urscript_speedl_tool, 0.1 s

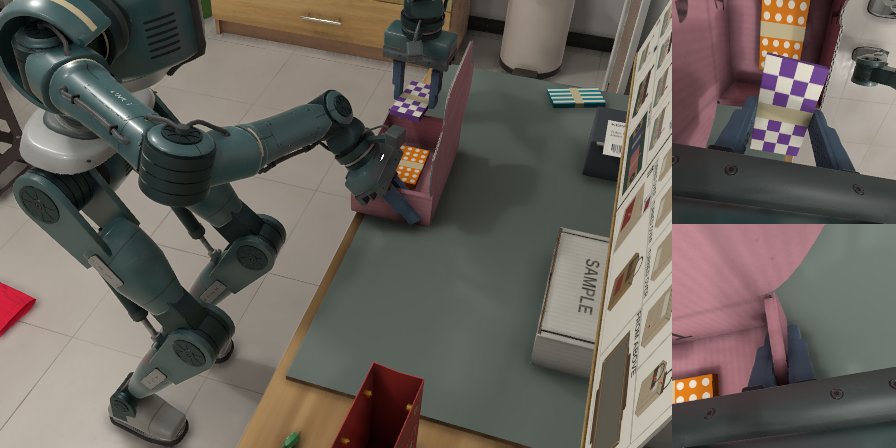R 123 820 944, 65 73 -21, -32 1 -95, 9. L 137 733 1145, 0 100 1, -90 -1 43, 52. Base. Camera 851, 0 67 75, 100 0 0

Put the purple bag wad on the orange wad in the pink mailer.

speedl(in_tool([0.000, 0.000, 0.000, 0.00, 0.00, 0.00]), a=5) # right
rq_move(245) # right
speedl(in_tool([0.217, -0.054, 0.071, 0.00, -0.01, -0.20]), a=5) # left
rq_move(158) # left
set_base([0.000, 0.000, 0.00])
